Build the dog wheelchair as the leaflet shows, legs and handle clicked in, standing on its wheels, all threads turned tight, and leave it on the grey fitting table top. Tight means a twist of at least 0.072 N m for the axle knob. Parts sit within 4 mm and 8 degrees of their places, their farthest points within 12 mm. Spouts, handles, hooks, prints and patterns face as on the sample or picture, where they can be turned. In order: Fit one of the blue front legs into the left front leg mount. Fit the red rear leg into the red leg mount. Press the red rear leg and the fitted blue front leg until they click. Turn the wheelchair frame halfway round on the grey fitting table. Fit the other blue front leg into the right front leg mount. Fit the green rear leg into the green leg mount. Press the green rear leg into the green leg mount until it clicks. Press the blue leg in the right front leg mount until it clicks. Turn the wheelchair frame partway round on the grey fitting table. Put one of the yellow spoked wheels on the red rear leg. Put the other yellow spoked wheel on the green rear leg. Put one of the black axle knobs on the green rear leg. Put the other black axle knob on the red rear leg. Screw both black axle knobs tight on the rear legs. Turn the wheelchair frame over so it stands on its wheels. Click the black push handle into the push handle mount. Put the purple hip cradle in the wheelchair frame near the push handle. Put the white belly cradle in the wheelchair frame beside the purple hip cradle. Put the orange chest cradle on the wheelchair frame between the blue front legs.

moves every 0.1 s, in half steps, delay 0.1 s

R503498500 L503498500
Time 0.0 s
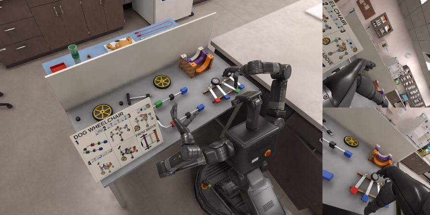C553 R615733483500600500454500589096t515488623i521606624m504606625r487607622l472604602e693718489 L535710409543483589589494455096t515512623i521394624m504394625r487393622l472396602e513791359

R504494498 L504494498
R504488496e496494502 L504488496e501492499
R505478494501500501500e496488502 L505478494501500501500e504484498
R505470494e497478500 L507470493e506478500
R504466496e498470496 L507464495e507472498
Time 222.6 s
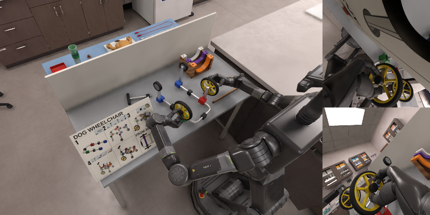C553 R592752492430500428433463565036t515521624i524572625m506572625r490540566l479539559e691750454 L533752431570500572475406524036t515479624i524428625m507428625r490460566l478461559e527729331

Rt500505500i500495500m500495500 Lt500495500i500505500m500505500
R501498499
Rt500505500i500495500m500495500 Lt500495500i500505500m500505500
Rt500504500i500495500m500495500 Lt500496500i500505500m500506500
Rt500504500i500495500m500495500 L501498499t500496500i500505500
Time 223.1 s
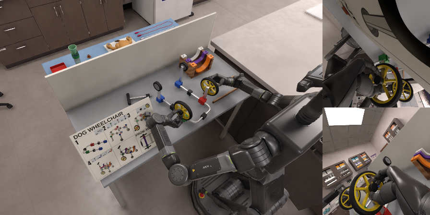C553 R592752492430500428433463565025t515526624i524566625m506566625r490540566l479539559e691750454 L533752431570500572475406524025t515473625i524434625m507434626r490460566l478461559e527729331

Rt500499500i500497500m500495500 Lt500501500i500505500m500506500
Rt500502500m500499500 Lt500498499i500501500m500502499
Rt500508498i499496499m500498499r500500499l500500499 Lt501492498i499502499m499504498r500500499
Rt501514496i499494498m500496497r500500497l500500497 Lt501485496i499504498m499505497r500500497l501500497
Rt501516495i498493497m499494497 Lt502484496i499506498m499507497
R503498500493500493500t502515496r500500497 L501498499512500511500t501485496r500500497
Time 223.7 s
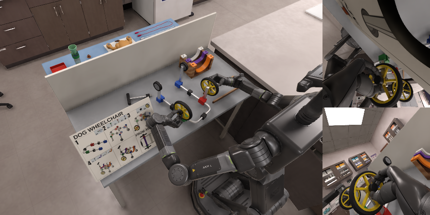C553 R592752492431500428433463565021t515528624i524564626m507563625r490540565l479540557e691750454 L533752431569500572475406524021t515472624i524436625m506436625r490460564l479461558e527729331

R501498501479500481500i498492498m500493498r500500497l501501498 L501498499527500527500i499507498r500500497l501500498
R503498500464500465500i499491498l501501498 L501498499545500546500l500500498
R503498500452500451500m500494498r500500497l501501498e563460535 L501498499561500564500r500500497l500500498
R503496500446500443500t501515496r500500497l500500498 L501498499571500573500r500500497l500500498
R503498500443500443500 L503498497574500576500
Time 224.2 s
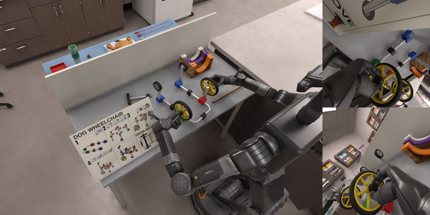C553 R592752492431500428428504569020t515528624i524564625m506563625r490540561l479541554e700746458 L533752431570500572514402487020t515472624i524436625m506437625r491460560l479461555e529729321

R503498500445500445500r500501497l500500498 L501498499573500572500r500499497l500499498
R503498500445500445500 L501498499573500572500
R501498501446500446500e498422550 L501498499570498569500
R501498501451500450500r500501498l500501499 L500498497564498564500r499499499l500499499
R501498501454500453500 L499498499561498561500
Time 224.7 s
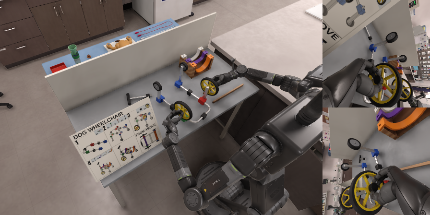C553 R592752492431500428447568551020t515528624i524564625m506563625r490541558l479541552e706727472 L533752431570500571564456437020t515471624i524436625m506437625r491459557l479460552e544742309

R501498501455500454500 L500498500559498559500
R501498501455500454500t502515496r499502499 L500498500560500562500r500499499l500499499
R501498501454500453500 L500498500561500564500
R501500501449500449500 L500498500567500569500
R500500500445500445500 L501498499571500573500
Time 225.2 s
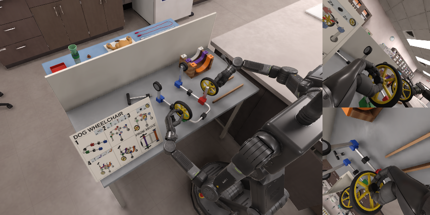C553 R592752492430500428484598515020t515528624i524564625m506563625r490543556l478542551e697716479 L533752431570500572568533434020t515471624i524436625m506437625r490458556l478458551e570763325

R500500500443500443500 L500498497573500574500
R500500500449498449500e405478500 L499498499567500569500
R501500499458498457500 L499498499557500557500
R501498499470500470500 L499498499537502539500
R503500497485500487500 L500496497517502520500
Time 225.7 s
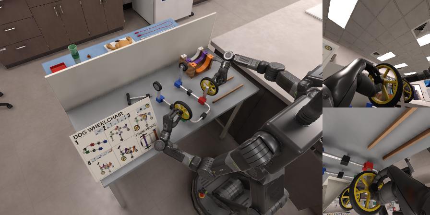C553 R592752492430501428529592473020t514527624i524563625m506562625r490543556l478542551e675710480 L533752431569499572530591473020t515471624i524436625m506437625r490458556l478458551e569763350

R503500497
Lt500487496r500499500
hold
hold
Rt502508498i499496499m500497499 Lt500493499i499503499m500503499
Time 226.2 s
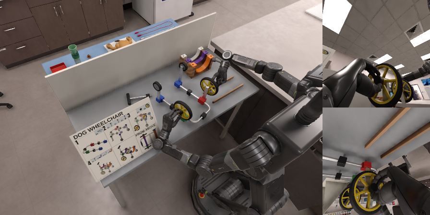C553 R592752492430501428532590470020t514527624i524563625m506562625r490543556l478542551e671710479 L533752431569499572525594477020t514471624i524436625m506437625r490457556l478458551e566762352

Rt499500500i500499500m500499500 Lt501500500i500499500m500501500r500501500
Rt500499500i500501500m500501500 Lt501501500m500499500
Rt500499500i500502500m500502500 Lt501501500i500498500m500498500
Rt500499500i500503500m500503500 Lt500501500i500498500m500498500
Rt500498500i500503500m500503500 Lt500502500i500497500m500497500
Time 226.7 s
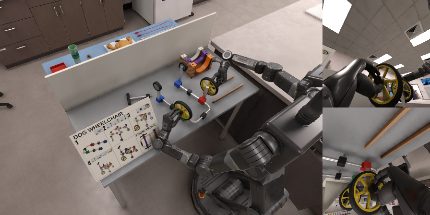C553 R592752492430501428532590469025t514524625i524565626m506564625r490543556l478542551e671710479 L533752431569500572525594476025t515474624i524434625m506435626r490458556l478458551e566762352

Rt501494500i500507500m500508500r500498504l500499502 Lt500506500i500494500m500493500r500501503l500501503
Rr500499503l501497503 Lr500501504
Rt501498500r500498507l501498505 Lt500503500r500503505l501502506
Rl500499503 Lm501499500r500501506l500501503
R500498497507500507500t500502500r500500504l500500502 L501498499491500492500l500500503
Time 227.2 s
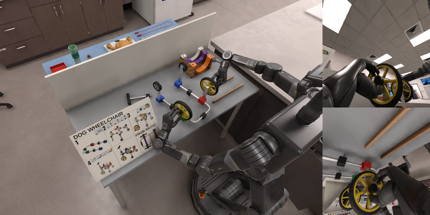C553 R592752492431500428532590469038t515520625i524572626m506572625r490541561l479539555e671710479 L533752431570500572525594476036t514479624i524428625m506428626r490460561l478460555e566762352

R501498499519500520500r500500502l500500502 L501498499475500474500r500499503l500500502
R504498498534500537500r500500502l501499502 L504500498455500454500r500500502e534518442
R504496498548500549500r500500502l501500502 L504498498438500438500r500500502l501501503
R503496497555500555500r500500502l501500502 L503496497429500427500
R501496499555500555500e582520490 L500496497427498426500l500500501
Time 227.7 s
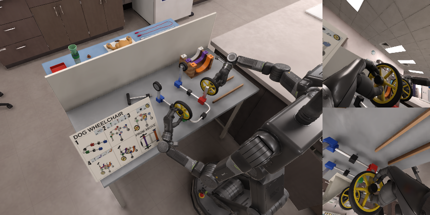C553 R592752492431500428504600496036t515521625i524572626m506572625r490541565l479539558e685712480 L533752431570501571555564445036t514479624i524428625m507428626r490460566l479460559e572765341

R501498499554500554500l500500501 L499498499432498430500l500501500
R500498500549500550500 L499498499437498435500
R500500500546502547500 L500498500440498438500e409432409
R500498500545502546500 L501498499441500441500
R501498499545500546500 L501498499441500441500
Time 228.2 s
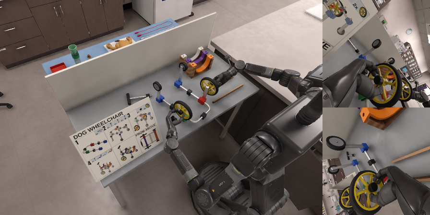C553 R592752492431500428459582540036t515521625i524572626m506572625r490541566l479539559e702719476 L533752431570500572571483431036t515479624i524428625m507428626r490460566l479461559e560756315

R501498499545500546500 L500496500440500438500
R501500499549500550500 L500498500434500432500l500499500
R501500499554500554500e499570453 L499500499427500428500
R501500499555500558500 L499498499424498426500
R501500501557500560500 L499498499424498423500
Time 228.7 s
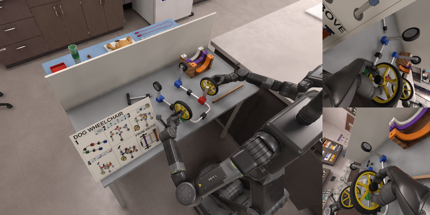C553 R592752492431501428431530566036t515521625i524572626m506572625r490541566l479539559e706735467 L533752431570500572537414464036t515479624i524428625m507428626r490460566l478461559e534732311

R501500499558500561500 L500498500423500422500
R501500499557500557500 L501496501427502426500
R499500501540500542500 L503496503448500447500
R496500504524500524500 L503496506470500467500
R497496503510498512500 L503496503488500486500
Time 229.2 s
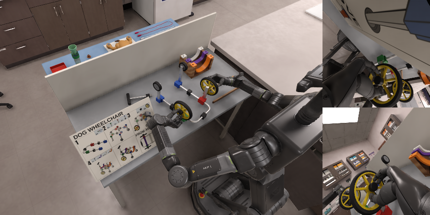C553 R592752493431500428432467565036t515521625i524572626m506572625r490541566l479539559e692750455 L532753431569501572479405521036t515479624i524428625m507428626r490460566l478461559e526727328

hold
R503498497500500500500 L504496498500500500500
hold
hold
Rt500504500i500496500m500497500 Lt500497500i500502500m500504500
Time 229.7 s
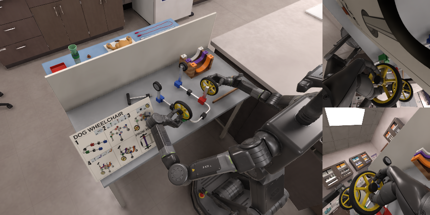C553 R591752493431500427433463564036t515521625i524572626m506572625r490541566l479539559e689750455 L533752431569500572475406524036t515479624i524428625m507428626r490460566l478461559e526728330

Rt500506500i500494500m500495500 Lt500495500i500504500m500506500
L503498500i500504500
Rt500505500i500494500m500495500 Lt500496500i500504500m500506500
Rt500501500i500494500m500495500 Lt500496500i500504500m500506500
Ri500496500m500495500 Lt500496500i500504500m500501499
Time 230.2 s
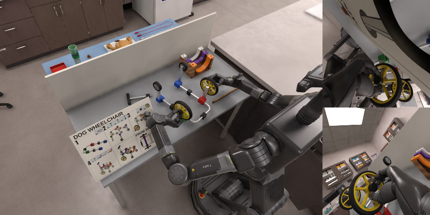C553 R591752493431500427433463564025t515526625i524566626m506566625r490541566l479539559e689750455 L533752431569500572475406524025t515474624i524433625m507434626r490460566l478461559e526728330

Ri499499499m500495500 Lt500501500i500504500
Ri499500499m500495500 Lt500501500i500504500
Rm500495500 Lt500498500i499500500m500502500
Rt501507498i499495499m500499499 Lt501492498i499502499m500504499r500500499l501500499
Rt501512497i499492499m500497498r500500497l501501498 Lt501488497i499504498m499506498r500500497l501500497
Rt501509498i500494499m500499498
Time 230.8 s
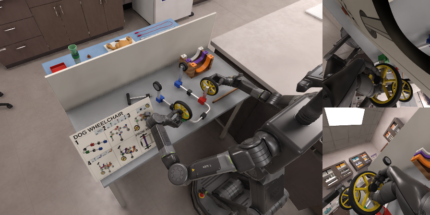C553 R591752493431500427433463564022t515526625i524565625m506561626r490541566l479539559e689750455 L533752431569500572475406524023t515473625i524436625m507435626r490460566l479461559e526728330

R503496500499500499500t500509498m500497498r500500497l501500497 L503498500503500503500i499505499r500500497
R503496500488500486500t501510498i499493498m500496498r500500497l501500498e522492509 L501498499516500518500m500506498r500500497l500500498
R503498500475500474500t501511497l500500498 L503498497534500534500t501490498l500500498
R503498500461500459500t502512497r500500497l500500498 L503498497552500553500r500500497l500499498
R503496500449500449500r500500497l500500498e561454540 L501498499566500568500t500488497i499506498m500506498r500500497l501499498
